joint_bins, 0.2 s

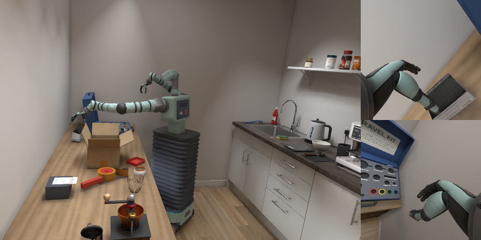R joints 95 57 -47 106 118 -127 109, 502 -136 398, 0 0 -100, 100 0 0, 34, tips 12 16 104, 18 62 105, 3 62 105. L joints 53 76 -46 66 68 -60 66, 603 593 166, 14 10 -98, -79 -58 -17, 81, tips 13 12 103, 17 -90 104, 4 -91 105. Torso joints 266. Base. Camera -1180 2030 733, 48 -85 -21, -86 -50 9

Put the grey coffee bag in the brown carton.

128 128 128 128 128 128 128 108 128 128 128 128 128 128 128 128 128 122 123 127 126 119 137 131 255 128 128 128 128 128 128 128 128 128 128 128 128 128
